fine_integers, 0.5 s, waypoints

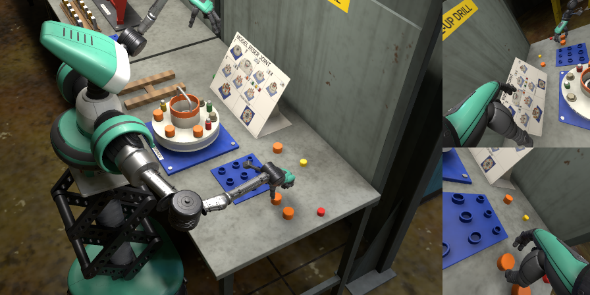R 526 -410 881, 0 -1 -100, 86 51 -1, 51, tips 15 14 124, 24 80 125, 6 80 125, -10 40 66, -22 39 59. L 577 249 1209, 0 1 -100, -65 76 1, 96, tips 15 12 123, 23 -106 124, 7 -106 125, -10 -40 66, -22 -39 60. Base. Camera -206 -1309 2220, 35 63 -70, 87 -49 -1
52596,-40976,88119,15569,27247,-128,5053,1506,1405,12405,2383,7957,12484,575,7960,12495,-961,3998,6581,-2171,3870,5919,57720,24935,120939,10810,-29477,-118,9600,1496,1224,12299,2348,-10595,12419,658,-10640,12544,-990,-4024,6617,-2154,-3872,5966,0,0,0

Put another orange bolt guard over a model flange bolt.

52466,-41004,84240,15607,27203,-171,5084,1506,1402,12405,2382,7974,12486,574,7949,12494,-961,4000,6587,-2174,3939,5868,57714,24953,120939,10811,-29479,-116,9600,1556,1212,12292,2353,-10590,12421,663,-10656,12541,-994,-4037,6612,-2130,-3865,5967,-2,0,0
